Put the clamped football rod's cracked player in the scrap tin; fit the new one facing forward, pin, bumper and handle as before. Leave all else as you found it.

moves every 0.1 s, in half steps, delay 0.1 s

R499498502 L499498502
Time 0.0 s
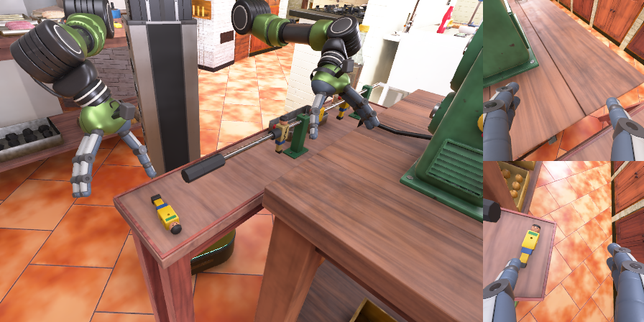C536 R450584347524583450449467421126t500425646i512574647m488574647e405531445 L565570386526567431404513476126t500575645i512426647m488426647e511531494

B499495503
B498483509
B497468518
B497456525
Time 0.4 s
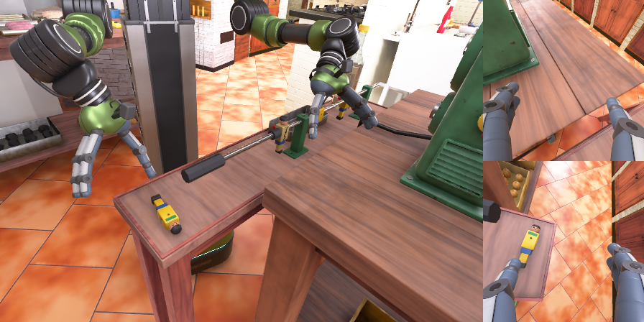C536 R449583346525583450451466419126t500425646i512574647m488574647e400531441 L564570388528567431404512473126t500575645i512426647m488426647e505531494

B496449529
B496449528
B496457524
B497471517
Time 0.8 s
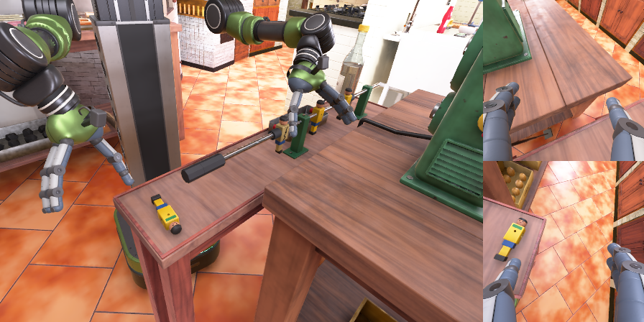C536 R440584337530583453457467416126t500425646i512574647m488574647e386531430 L550569388534567434407513466126t500575645i512426647m488426647e486531490

B499487508
hold
hold
hold
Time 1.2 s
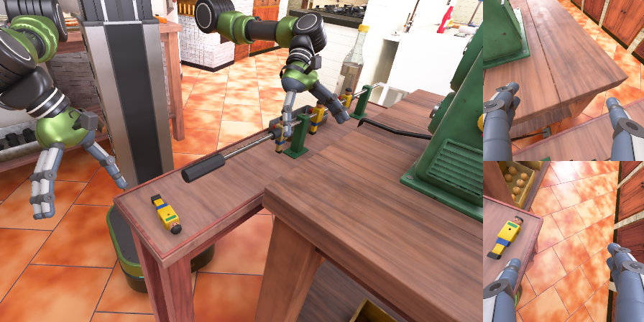C536 R441584337530583453459467415126t500425646i512574647m488574647e384531428 L551570389534567435407512464126t500575645i512426647m488426647e484531490

hold
hold
hold
hold
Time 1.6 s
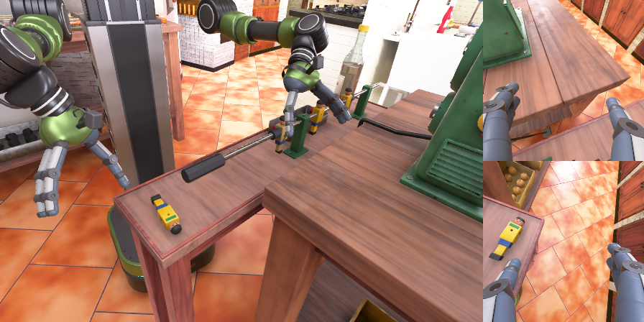C536 R440584336530583453459467415126t500425646i512574647m488574647e384531428 L550569389534567435407513464126t500575645i512426647m488426647e483531490

hold
hold
hold
hold
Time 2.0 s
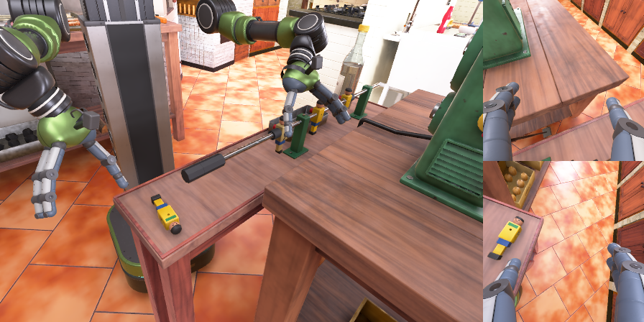C536 R441584336530583453459467415126t500425646i512574647m488574647e384531428 L551570389534567435407513464126t500575645i512426647m488426647e483531490

hold
R504496509496494503500t500503500i500497500m500497500 L496484503497500496500t500497500i500504500m500504500
R516492520493488505500t500512500i500489500m500489500 L496468503495502493500t500488500i500512500m500512500
R535488541487474511500i500488500m500488500 L496436507489504487500t500488500i500512500m500512500
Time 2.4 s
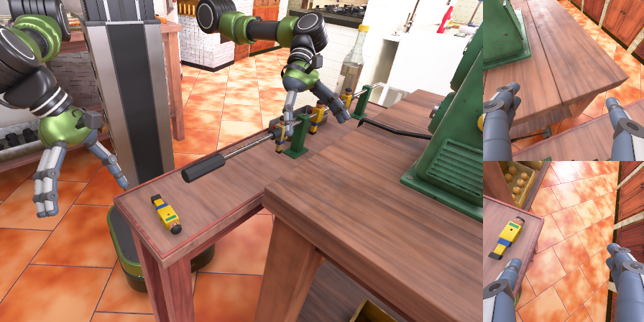C536 R441583337531583453462465414123t500430646i512569647m488569647e384532429 L550568389535566434408514464122t500571646i512431647m488431647e483531490

R553482558483462516500t500511499i500489499m500489499 L495408513483504482500t500489500i500511500m500511500
R570478576475448521500t500510499i500490499m500490499 L496390529478504477500t500489500i500511500m500511500
R583474587472440523500t500511500i500489500m500489500 L498392551476504473500t500489500i500511500m500511500
R588474594468436526500t500512500i500488500m500488500 L496420584479502475500t500489500i500511500m500511500
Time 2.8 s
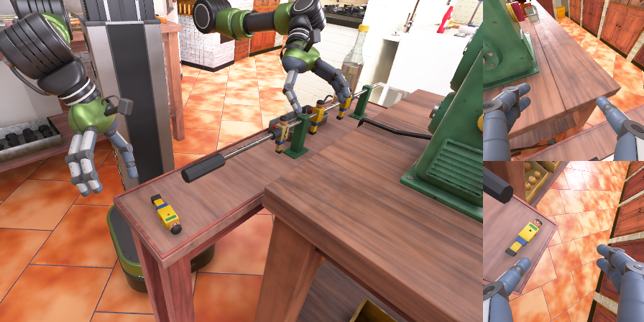C536 R452580348534580451488452413094t500444645i512555646m488555646e384532433 L550552393541554426409521465092t500556646i512446647m488446647e478532495

R591474596468436526500t500513500i500487500m500487500 L497454616484500480500t500489500i500511500m500511500
R591476596469436524500t500512500i500488500m500488500 L496490639488496484500t500489500i500511500m500511500
R591474594469436524500t500512500i500488500m500488500 L497514650490492490500t500489500i500511500m500511500
R585476586473440522500t500512500i500488500m500488500 L496530652492488494500t500489500i500512500m500512500
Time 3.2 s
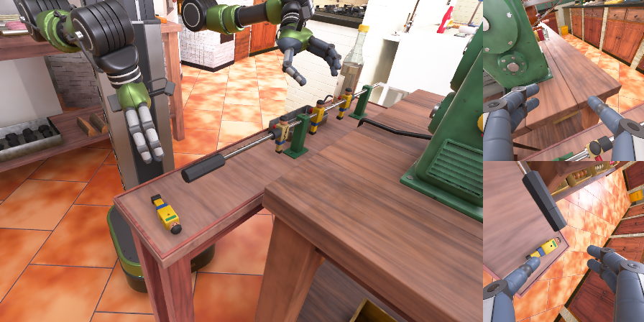C536 R468576364541577450527438426064t500459645i512540647m488540647e385532434 L550547413546544423411526462066t500542646i512459647m488459647e465532504

R575478576474448518500t500507499i500495499m500495499 L496540648493484496500t500498500i500502500m500502500
R557484560482460513500t500502500i500498500m500498500 L496554639493482501500t500488498i500509499m500509499
R539488541486472509500t500505500i500496500m500496500 L495568629490480506500t500498500i500501500m500501500
R521492525t500515497i500488498m500488498 L495586620490480510500t500488497i500510498m500510498
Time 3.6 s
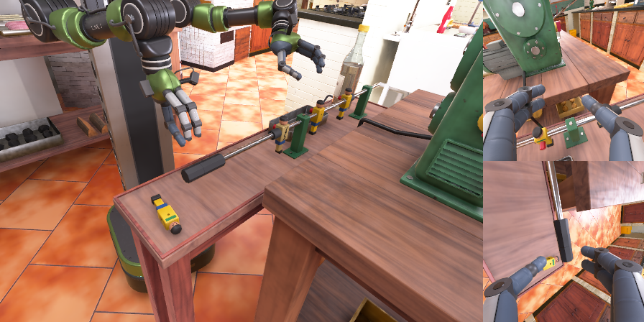C536 R479573374546575452550433444051t500466645i512534646m488534646e388532434 L550555437553540425415525453048t500533645i512467647m488467647e451530505

R508496511496494503500t500504500i500497500m500497500 L495598611488480514500t500500501i500502500m500502500
Rt500497501i500501501m500501501 L495608606484478517500t500492499i500506499m500506499
L496610602480476516500t500503501i500498501m500498501
L497606596479474514500
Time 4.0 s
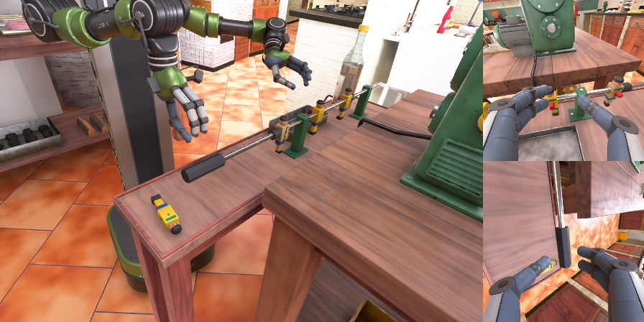C536 R480573376547574452552433447044t500469646i512530647m488530647e388532434 L550572455558538428420513441039t500528645i512471646m488471646e448529499

Ri500501500m500501500 L497594587480476512500
L496572568484480509500
L497550548489486508500t500501500
L497526528
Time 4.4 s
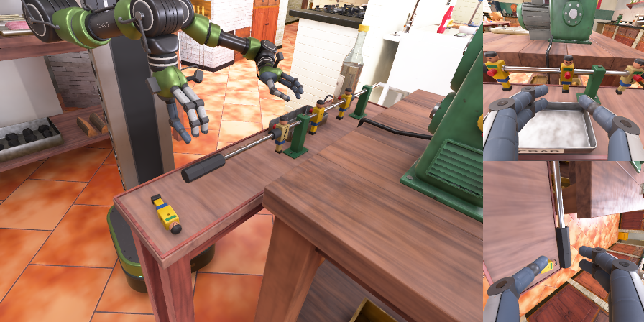C536 R480573376547574452552433447046t500468646i512531647m488531647e388532434 L550584466564534431426502432046t500532645i512469647m488469647e451530495

L498510512498496504500
hold
hold
hold
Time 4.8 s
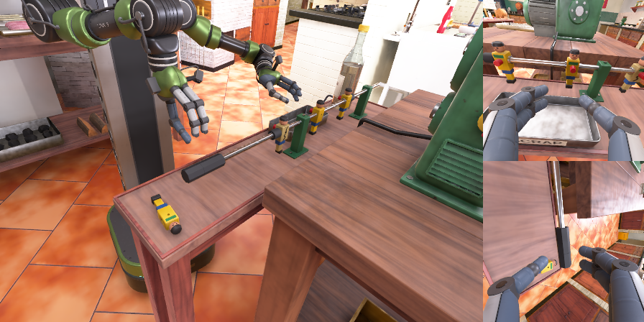C536 R480573376547574452552433447046t500468646i512531647m488531647e388532434 L550587468565535433428500430046t500532645i512469647m488469647e452530495

hold
hold
L498498504
R496498503
hold
hold
L497498501
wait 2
R506506494504500505500
R512516486510500507500
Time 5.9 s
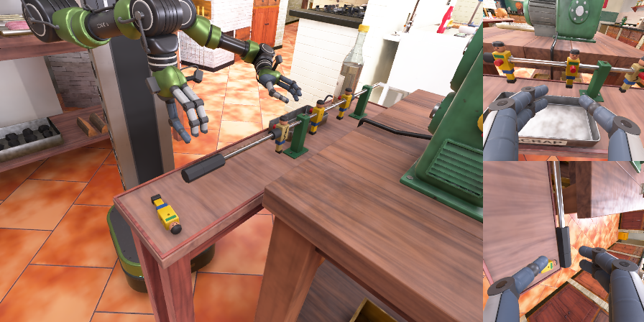C536 R480573376546574452552433447046t500468646i512531647m488531647e389532434 L550587469565535433428500430046t500532645i512469647m488469647e452530495

R525532470515500515500
R535546460521500520500
R539552457521500520500
R535552460517500516500
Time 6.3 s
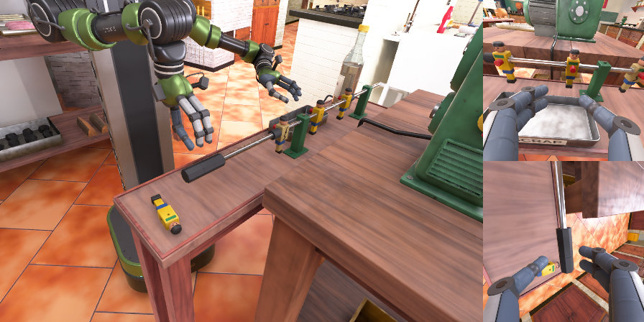C536 R484579371540582459557443441046t500468646i512531647m488531647e400529426 L550586469565535433428500430046t500532645i512469647m488469647e452530495

R524542472510498510500
R513528484
R503514495
R500506500
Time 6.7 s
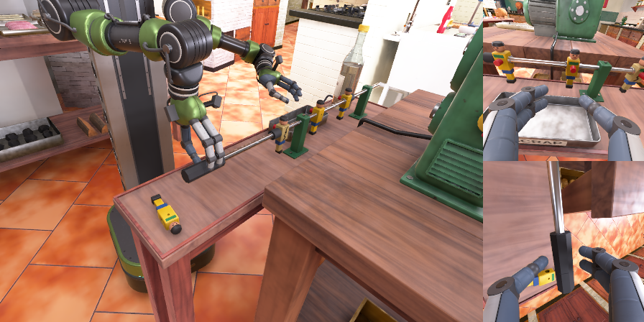C536 R488586366535587465561450438046t500468646i512531647m488531647e407527422 L550587468565535433428500430046t500532645i512469647m488469647e452530494

hold
R500500500
hold
hold
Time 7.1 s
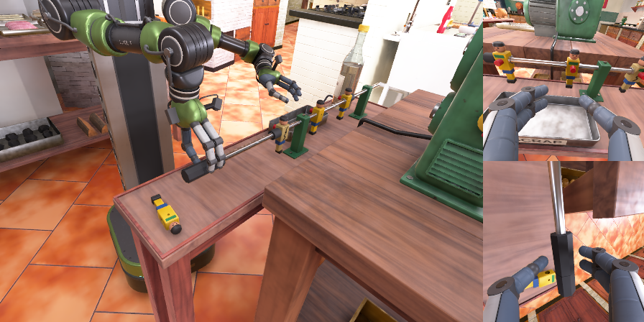C536 R489586366535587465561450438046t500468646i512531647m488531647e407526421 L550586469565535433428500430046t500532645i512469647m488469647e452530494

hold
Rt500505500i500496500m500496500
Rt500513500i500488500m500488500
Ri500488500m500488500
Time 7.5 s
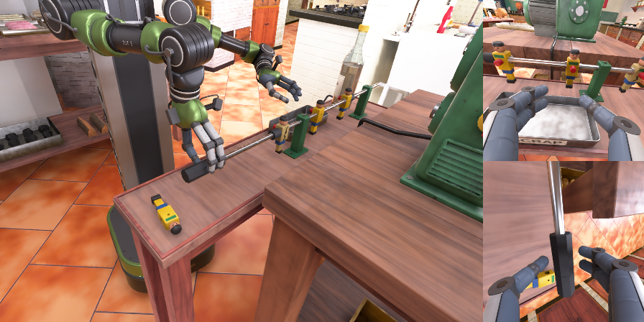C536 R489586366535587465561450438038t500473646i512527647m488527647e407527421 L550587469565535433428500430046t500532645i512469647m488469647e452530494

R497500501t500511500i500488500m500488500
Rt500506497i500496498m500496498
Rt500516493i500490496m500490496
Rt500525487i500482492m500482492
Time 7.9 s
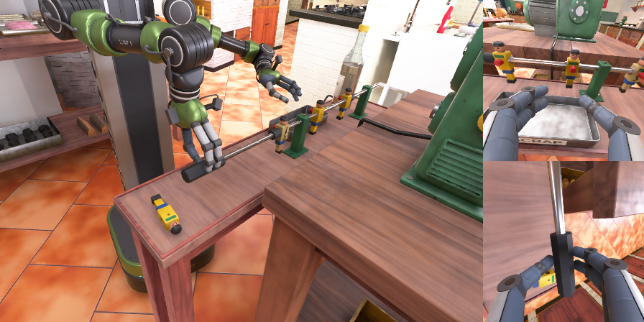C536 R489587366535587465561450438025t500479645i512521646m488521646e407527421 L550587469565535433428500430046t500532645i512469647m488469647e452530494

Rt500526487i500480492m500481492
R497496501t500527488i500479492m500479492
R496496498t500526488
R493496496
R489496492
R482496486500502500500
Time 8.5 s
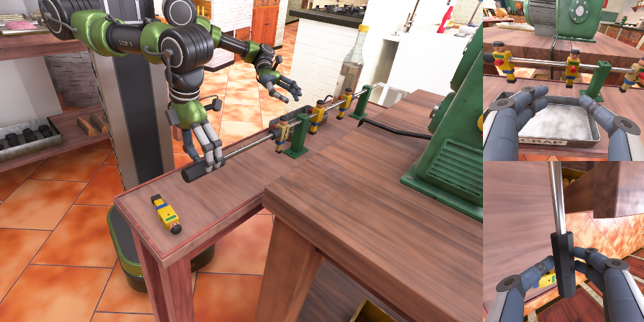C536 R488587366535587465561450438023t500481644i512520646m488520646e407527421 L550587469565535433428500430046t500532645i512469647m488469647e452530494

R478496482
R474496477
R478496482
R485496490 L496498500
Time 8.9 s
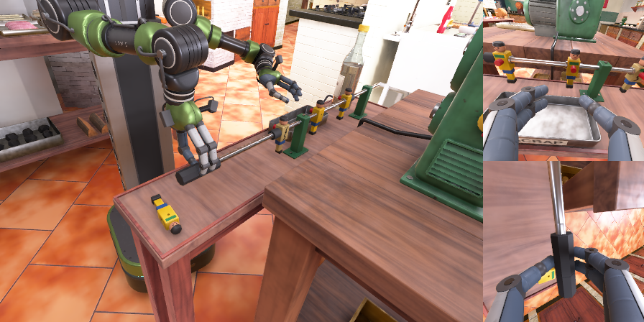C536 R485587363535587465561450438023t500481644i512520646m488520646e405527421 L550586468565535433428500430046t500532645i512469647m488469647e452530494

R493496496498500499500
hold
hold
hold
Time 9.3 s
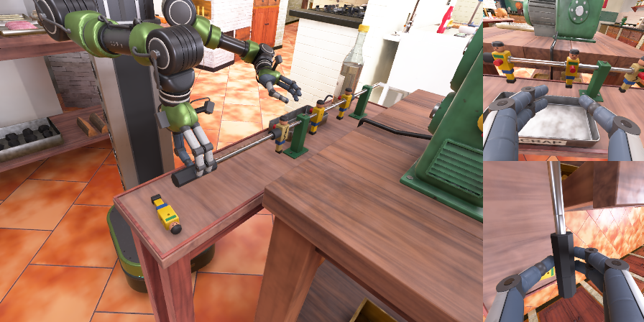C536 R484587362535587464560450438023t500481644i512520646m488520646e405527421 L550587469565535433428500430046t500532645i512469647m488469647e452530494

hold
hold
hold
hold
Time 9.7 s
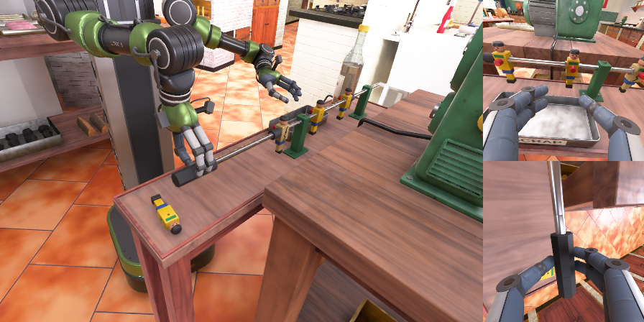C536 R484587362535587464561450438023t500480644i512520646m488520646e405527421 L550587469565535433428500430046t500532645i512469647m488469647e452530494

R499496502
R499494502
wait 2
R492494494
R482494486
R468494471
R457496461
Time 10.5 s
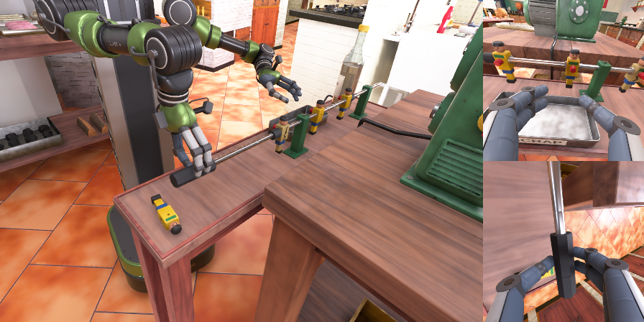C536 R483587360535587464561450438023t500480645i512520646m488520646e404527421 L550587469565535433428500430046t500532645i512469647m488469647e452530494

R450498462
R445502471502500501500
R439512499505500503500
R439522529507500504500
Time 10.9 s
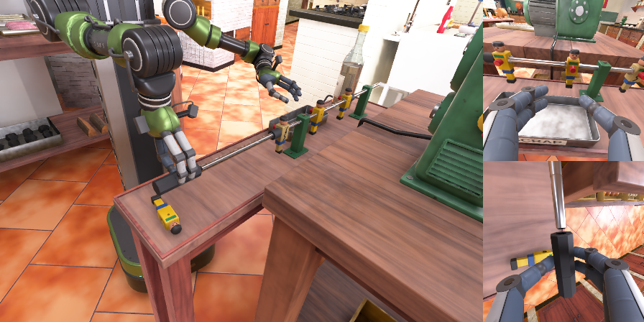C536 R476586355535587464561450438023t500480644i512520646m488520646e402528420 L550587469565535433428500430046t500532645i512469647m488469647e452530494

R453528554508500506500
R478528570510500507500
R512528579510500507500i500478491
R541528585511500508500
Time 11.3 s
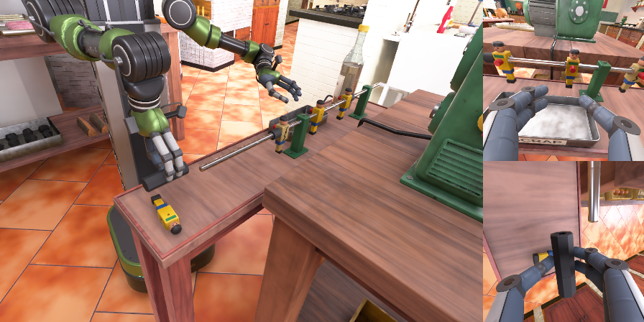C536 R469592365532590469562456435023t500480644i512520646m488520646e396530425 L550586469565535433428500430046t500532645i512469647m488469647e452530494

R559530588511500508500
R568530589511500508500
R570528590510500507500
R570528590511500508500
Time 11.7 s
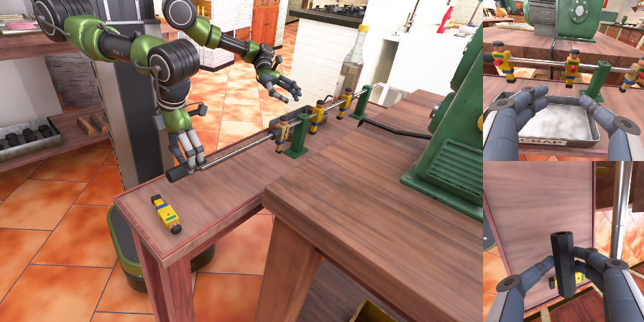C536 R479596378528593474564462433023t500480644i512520646m488520646e400529425 L550587468565535433428500430046t500532645i512469647m488469647e452530494

R570526590511498508500
R568528586511498508500
R561530573512498511500
R550534556515500515500
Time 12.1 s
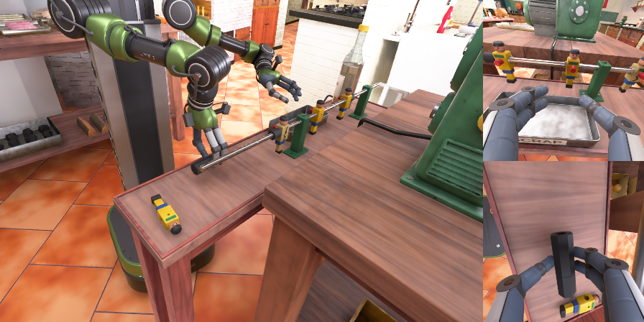C536 R492602394522596481567471431023t500480644i512520646m488520646e413525425 L550587469565535433428500430046t500532645i512469647m488469647e452530494

R535538532517500518500
R521540516518500521500
R511534501516500517500
R504524497511500513500
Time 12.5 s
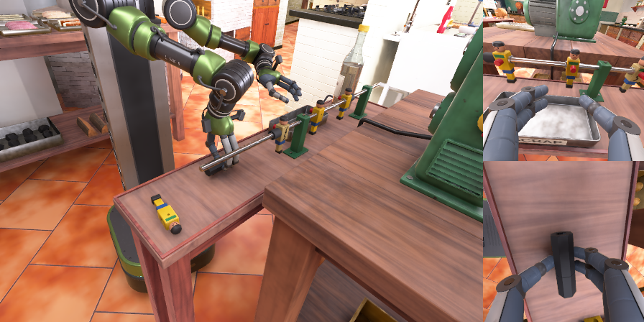C536 R497609398511599490569485429023t500480644i512520646m488520646e429516420 L550587469565535433428500430046t500532645i512469647m488469647e452530494

hold
R497504501503500504500
hold
hold
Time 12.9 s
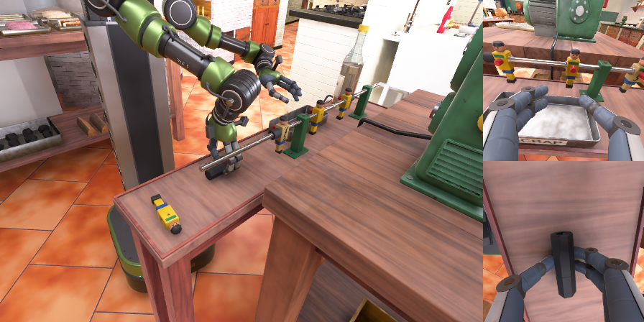C536 R497611398508599493569489429023t500480644i512520646m488520646e434512417 L550587469565535433428500430046t500532645i512469647m488469647e452530494

hold
Rt500525489m500478491
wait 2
R496498500
hold
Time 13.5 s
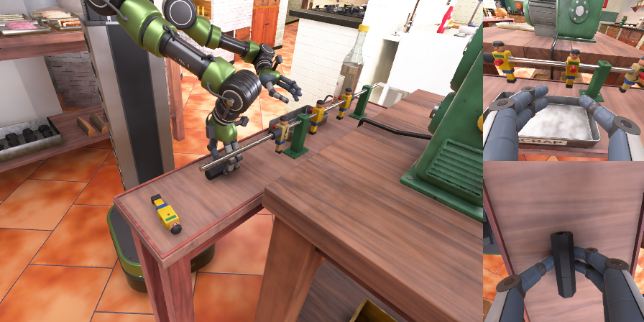C536 R497611398508599493569489429023t500480644i512520646m488520646e434512417 L550587469565535433428500430046t500532645i512469647m488469647e452530494

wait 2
R497500501t500519492i500483494m500483494
Rt500507498i500494498m500494498
R497500501t500499500i500501500m500501500
Rt500498500i500502500m500502500
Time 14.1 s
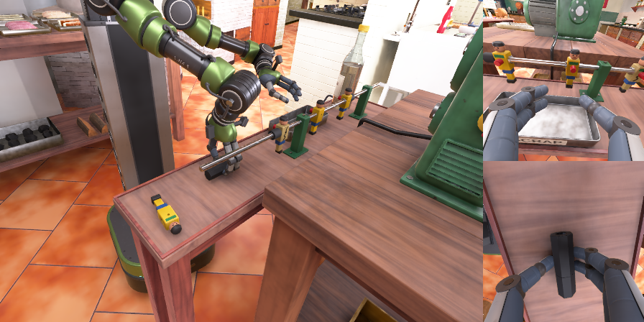C536 R497611398508599493569489429025t500479645i512521646m488521646e434512417 L550587469565535433428500430046t500532645i512469647m488469647e452530494

R496492500497500496500t500497500i500503500m500503500
R494480503493500492500t500497500i500504500m500504500
R494458508487500482500t500493500i500507500m500507500
R499440515481500476500
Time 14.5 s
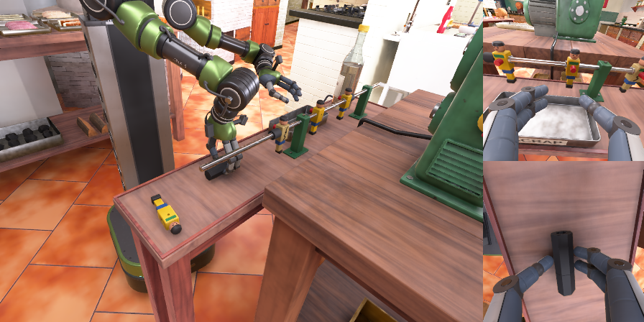C536 R497609398512599490569484429034t500474645i512526646m488525646e428517420 L550587469565535433428500430046t500532645i512469647m488469647e452530494

R512428524481500476500
R531422535482500479500
R553424542483500484500
R565426544484500487500
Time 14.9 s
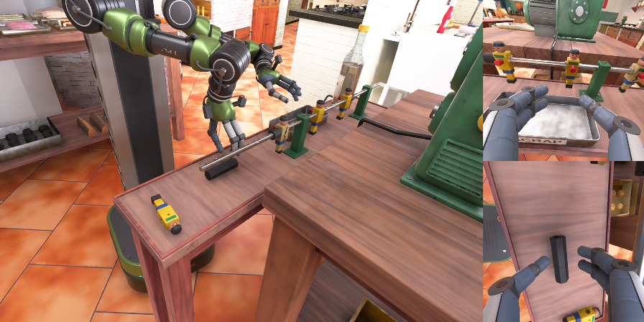C536 R501596402524595479566469432042t500470645i512529646m488529646e418523427 L550586469565535433428500430046t500532645i512469647m488469647e452530494

R574430540486500488500
R578432532486500488500
R583436519486500488500
R583448506487502491500
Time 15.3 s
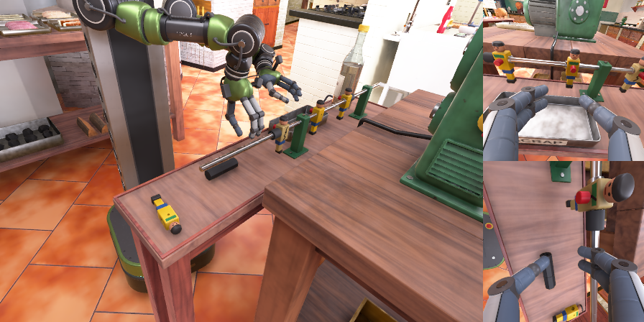C536 R514585408529591471564459435042t500470645i512529646m488529646e425520429 L550587469565535433428500430046t500532645i512469647m488469647e452530494

R576466498
R564490495
R547512493500500500500
R533526493503498504500
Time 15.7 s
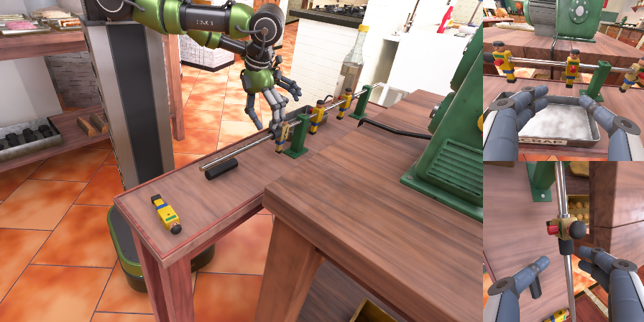C536 R526582407531589468562455436042t500470645i512529646m488529646e435513429 L550587469565535433428500430046t500532645i512469647m488469647e452530494

R521526495
R513520498504500502500
R505512498
hold
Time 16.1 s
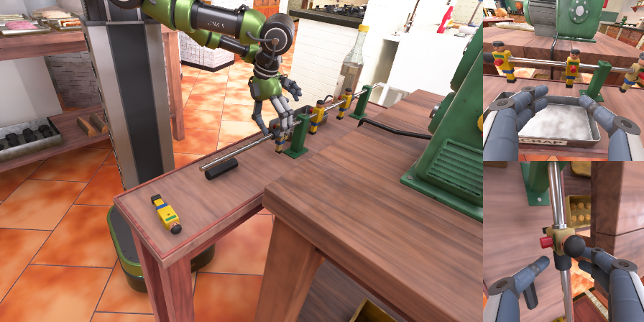C536 R530586406530590469563457435042t500470645i512529646m488529646e441508427 L550587469565535433428500430046t500532645i512469647m488469647e452530494

hold
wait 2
Rt500507500i500492500m500492500
R496498503t500511500i500489500m500489500
Rt500511500i500488500m500489500
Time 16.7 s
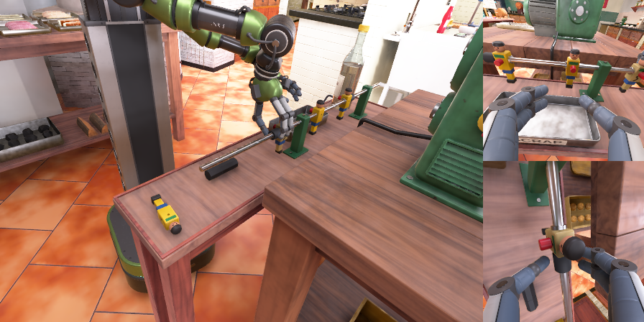C536 R530587406530590469563457435036t500473645i512526646m488526646e442508427 L550587469565535433428500430046t500532645i512469647m488469647e452530494

Rt500508500m500492500
Rt500505498i500496499m500496499
Rt500514494i500490496m500491496
Rt500523488i500483492m500483492
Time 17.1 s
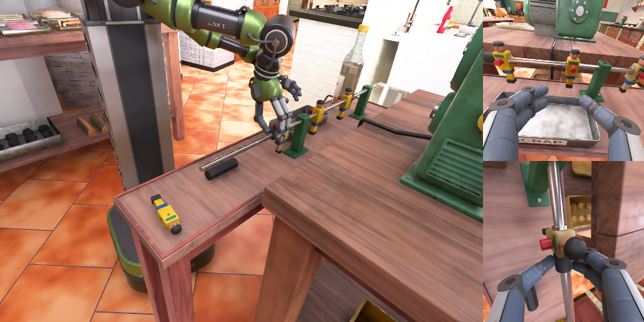C536 R530587406530590470563457435021t500480645i512518647m488518646e442508427 L550587469565535433428500430046t500532645i512469647m488469647e452530494

Rt500524488i500481492m500482492
R495496497t500525488i500480492m500480492
R491496495
R479496484
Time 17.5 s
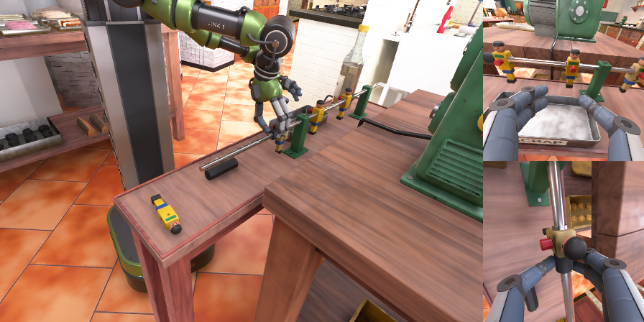C536 R530587406530590470563457435018t500482644i512517646m488517645e441508427 L550587469565535433428500430046t500532645i512469647m488469647e452530494

R464496470499498502500
R443496449
R428496432
R415496421
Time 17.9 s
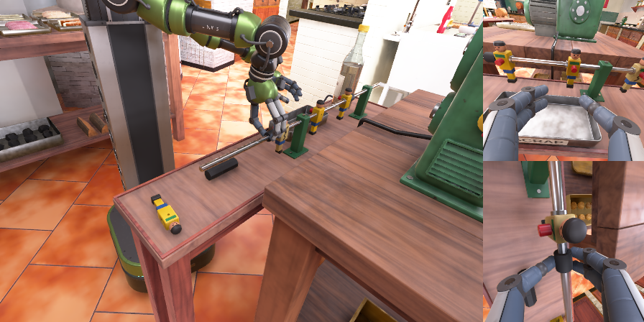C536 R524587401530591470564458436018t500482644i512517646m488517646e435513425 L550587469565535433428500430046t500532645i512469647m488469647e452530494

R409496415500502500500
R407496414
R407498414
R409498415
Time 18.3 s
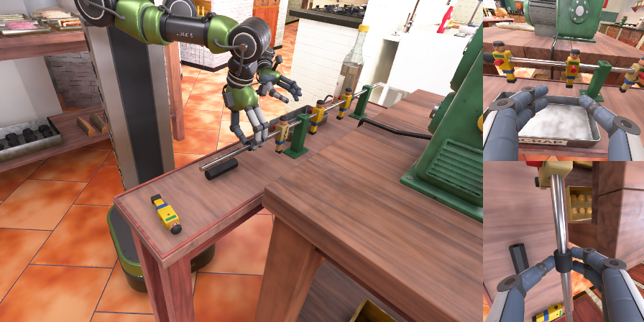C536 R511587387530591471564458435018t500482644i512518646m488517646e424520422 L550587469565535433428500430046t500532645i512469647m488469647e452530494

R407498414
R407496414
R407496414
R409496415
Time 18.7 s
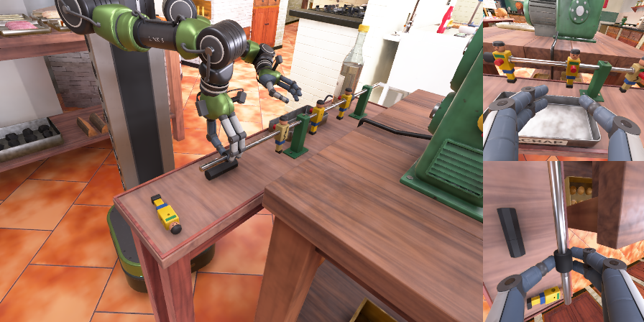C536 R497587374530591471564458435018t500482644i512518646m488517646e415523420 L550587469565535433428500430046t500532645i512469647m488469647e452530494

R412498419
R417498426
R430498440
R435502465503500504500
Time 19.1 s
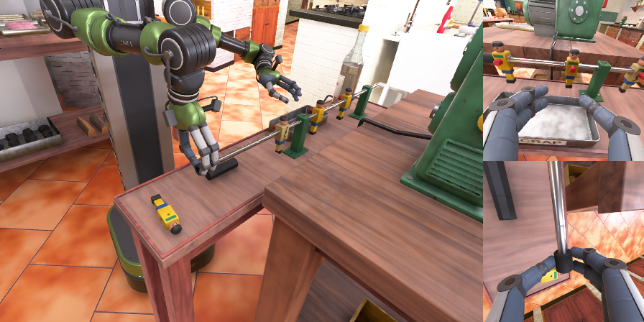C536 R484587362530591470563458435018t500483644i512518646m488518646e408525418 L550587468565535433428500431046t500532645i512469647m488469647e452530494

R435510495505500507500
R438524526509500509500
R449536552512500511500
R467550571513500514500
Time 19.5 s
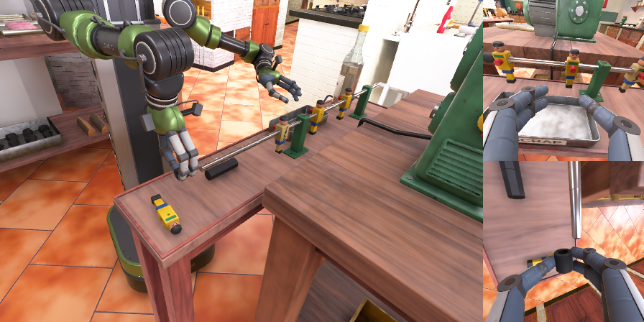C536 R474590364526593474565464434018t500483644i512518646m488518646e403527420 L550587469565535433428500430046t500532645i512469647m488469647e452530494

R494562579515500515500
R513570577517500516500t500523489i500479491
R524570565520500518500
R524566544521500520500
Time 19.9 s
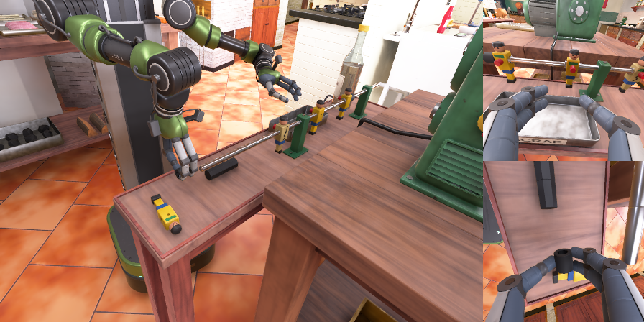C536 R474601376517597483568476431018t500482644i512518646m488518646e406527421 L550586469565535433428500430046t500532645i512469647m488469647e452530494

R519560524522500523500
R512548507519500519500
R506534501515500515500
R501518498510500510500
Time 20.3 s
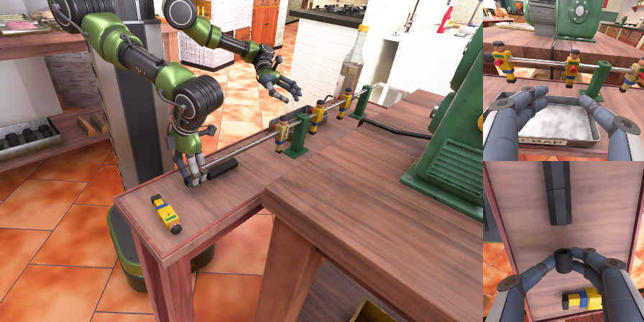C536 R477610379506600494570492429018t500482644i512518646m488518646e419520413 L550587468565535433428500430046t500532645i512469647m488469647e452530494

R498508499
hold
hold
hold
